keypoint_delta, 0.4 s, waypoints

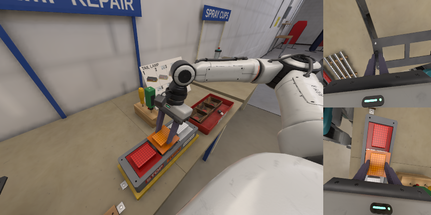R 9 361 284, -19 98 -7, -69 -8 72, 55. L -635 269 -131, 0 100 0, 85 0 53, 11. Base. Camera 474, 0 61 80, 100 0 0

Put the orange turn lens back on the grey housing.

R500503500496499505504499497 L500500499491499496510499508 B500500500
